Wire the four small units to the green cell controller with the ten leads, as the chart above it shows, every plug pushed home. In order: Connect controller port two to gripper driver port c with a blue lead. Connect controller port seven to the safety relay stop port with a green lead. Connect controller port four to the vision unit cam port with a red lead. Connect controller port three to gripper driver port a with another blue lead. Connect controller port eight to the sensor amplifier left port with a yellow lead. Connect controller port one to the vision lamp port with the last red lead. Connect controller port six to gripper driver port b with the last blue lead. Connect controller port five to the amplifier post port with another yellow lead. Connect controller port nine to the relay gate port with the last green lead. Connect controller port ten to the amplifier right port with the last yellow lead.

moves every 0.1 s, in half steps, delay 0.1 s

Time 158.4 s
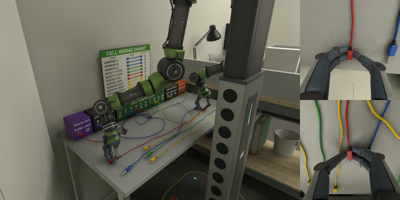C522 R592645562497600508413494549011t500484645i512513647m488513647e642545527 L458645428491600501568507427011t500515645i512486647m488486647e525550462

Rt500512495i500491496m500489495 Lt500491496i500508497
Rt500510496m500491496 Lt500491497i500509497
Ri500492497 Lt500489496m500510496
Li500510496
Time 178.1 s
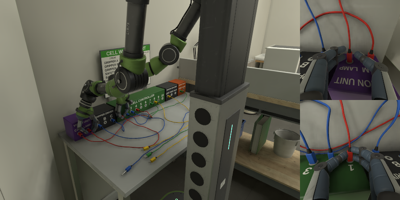C522 R458638521491599494438490422005t500488642i512510645m488511646e527540501 L419637478506599510424511436020t500519645i512482646m488482646e485550427

Lt500496500
Lt500496500i500505500m500504500
L499500504500500500500t500496500i500504500m500504500
Lt500498500m500504500
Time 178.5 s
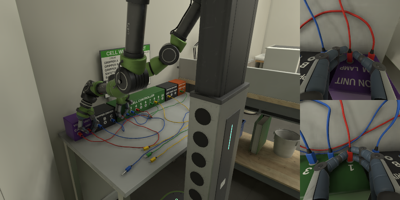C522 R458638520491599494438490422005t500488642i512510645m488511646e527540501 L419637479504599511424510436011t500515645i512487647m488486646e485550426

Lt500497499i500502499m500502499
Lt500490495i500507497m500507497
L499502504t500484492i500512495m500511495
L494502508t500484493i500512495
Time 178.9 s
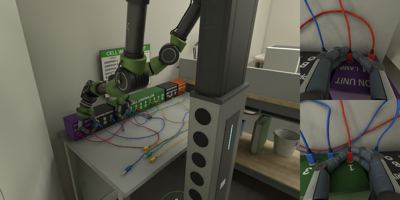C522 R458638520491599494438490422005t500488642i512510645m488511646e527540501 L419637479505599511424510436007t500513645i512489646m488488646e485550426

L490500513
L486500517t500485493i500512495m500512496
L481500521
hold
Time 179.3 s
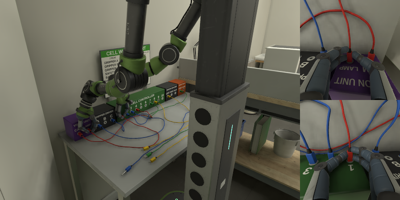C522 R458637520491599494439490422005t500488643i512510645m488511646e527540501 L418637479505599510424510436006t500512644i512489646m488488646e485550427

hold
hold
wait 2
R494498506501500501500t500515493i500487494m500485493 L494498508501500501500t500488495i500511496m500510496
R501498499t500506498i500496498m500494497 L501498499500500500500t500496498i500503498m500503498
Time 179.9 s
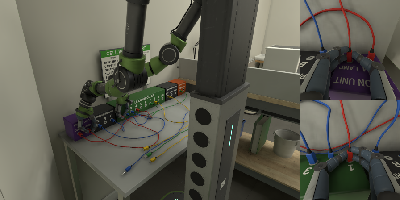C522 R458637520491599494438490422005t500488643i512510645m488511646e527540501 L418637479505599509424510436006t500511644i512489646m488488646e484550428

R503498497500500500500t500496502i500506501m500505500 L503498497t500506501i500495500m500496500
Rt500492503i500509502m500508501 Lt500509501i500492500m500493500
Rt500491503i500510502m500509501 Lt500509501i500492500m500493500
R507494496i500507501m500506500 L507494493i500494500m500495500
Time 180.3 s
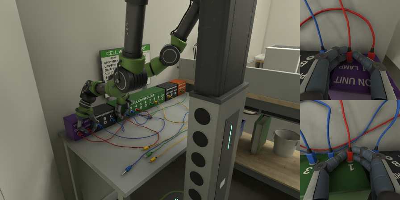C522 R457637521491599495438490422013t500484644i512514646m488514646e528541501 L418637480506599509424510436014t500516645i512485646m488484646e484550427

R517478486t500498500i500503500m500502500 L519476482t500502500i500498500m500498500
R530460477500502500500i500500499 L529458472500498500500
R547456471500510500500i500499500 L539454460499486501500
R566462473500522500500 L543462450499474501500
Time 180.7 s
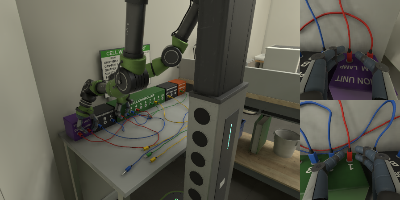C522 R459635519491599495438490422024t500479646i512520646m488520647e532543500 L419635478506599510424510436024t500521645i512480646m488480646e487551424

R581476483500534500500 L544478444497462500500
R588488496500542500500 L538488444497456500500
R590494513500546500500 L535496447497452500500
R590498524500548500500 L532498450497450500500
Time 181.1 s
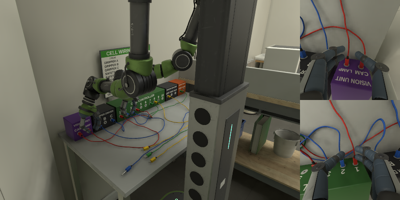C522 R470630516490599496427490432023t500479645i512520647m488520647e545547498 L426630469504599509436510424024t500521645i512480646m488480646e494551418

R590498530500548500500 L531498451497450500500
R591500532500546500500 L531498451497450500500
R590500533500546500500 L531498451497450500500
R591500534501546499500 L531500451496450499500
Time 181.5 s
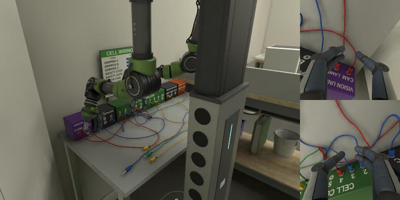C522 R484630520489599499412490453023t500479645i512520647m488520647e557550498 L430630461501600509459508409024t500521645i512480646m488480646e497551414

R590498533501548499500 L529498452497450500500
R590498533501548499500 L529498452497452500500
R588498534500548500500 L529498450496452501500
R588498534500546500500 L531498451497450500500
